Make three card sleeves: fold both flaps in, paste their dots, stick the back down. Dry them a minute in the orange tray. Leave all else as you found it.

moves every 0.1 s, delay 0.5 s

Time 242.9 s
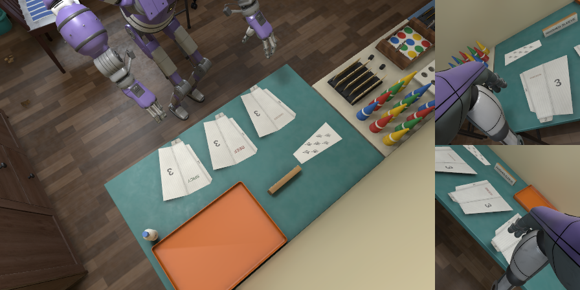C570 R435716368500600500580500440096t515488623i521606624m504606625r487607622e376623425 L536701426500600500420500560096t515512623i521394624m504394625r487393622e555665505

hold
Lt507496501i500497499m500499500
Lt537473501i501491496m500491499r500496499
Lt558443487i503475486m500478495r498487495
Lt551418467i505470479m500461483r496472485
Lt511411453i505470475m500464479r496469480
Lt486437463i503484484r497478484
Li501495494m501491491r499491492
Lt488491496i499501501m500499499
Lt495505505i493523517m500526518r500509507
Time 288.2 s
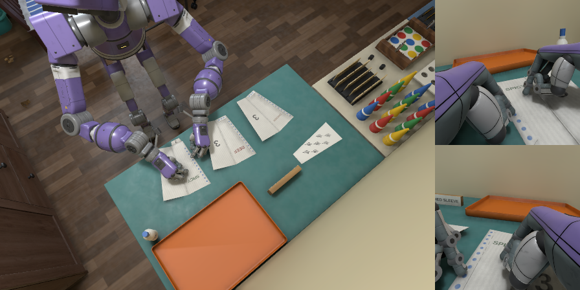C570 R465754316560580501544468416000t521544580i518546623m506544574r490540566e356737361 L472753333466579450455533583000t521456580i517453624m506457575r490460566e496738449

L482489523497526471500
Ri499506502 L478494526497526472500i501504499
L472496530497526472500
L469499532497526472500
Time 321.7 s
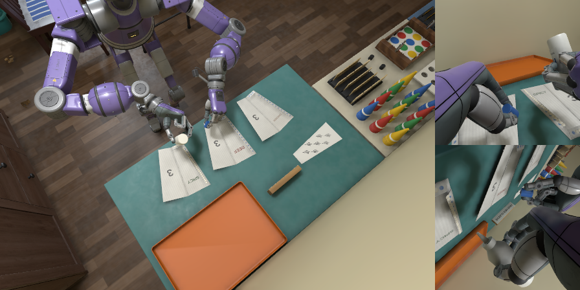C570 R463721338526511404592527528030t517523624i523569625m507568625r490543556e358694359 L488732359465581452456531584003t515466624i516442625m506455562r490457556e515727471

R500533507e504519505
R500524504t501534487
R500514502
hold
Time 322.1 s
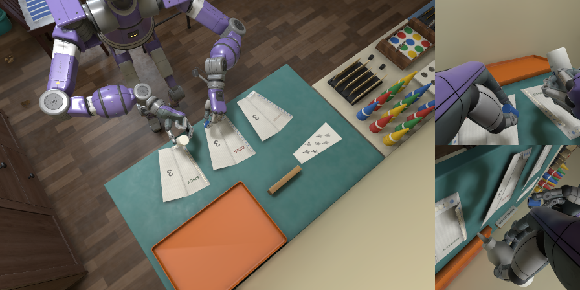C570 R463731340526511404592527528030t517523624i523569625m507568625r490543556e359701360 L488732359465581452456531584003t515466624i516442625m506455562r490457556e515727471

R498499500
R496499499
R497500499
R500499499
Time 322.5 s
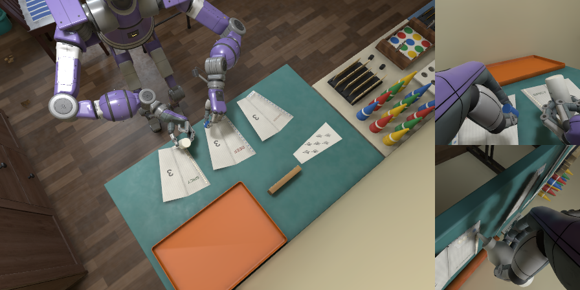C570 R463742342526511404592527528030t515523624i523569625m507569625r490543556e360708362 L488732359465581452456531584003t515466624i516442625m506455562r490457556e515727471

R503495498
R507491495
R514493490
R519498487
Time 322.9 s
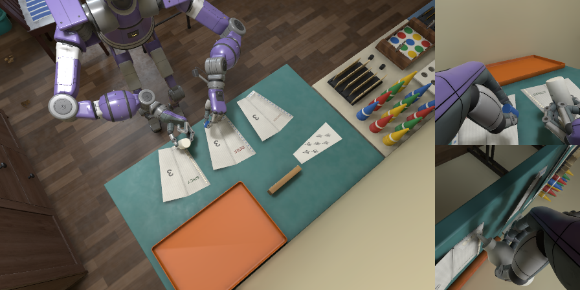C570 R462742342526511404592527528030t515523624i523569625m507569625r490543556e359708362 L488732359465581452456531584003t515466624i516442625m506455562r490457556e515727471

R515504490
R507508495
R501507499
hold
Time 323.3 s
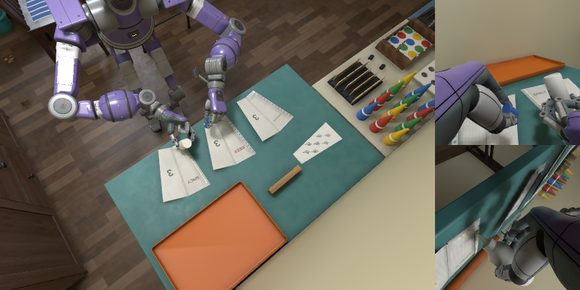C570 R465739340526511404592527528030t515523624i523569625m507569625r490543556e361706362 L488732359465581452456531584003t515466624i516442625m506455562r490457556e515727471

R501500502
R502500503
R501500503
R500499501
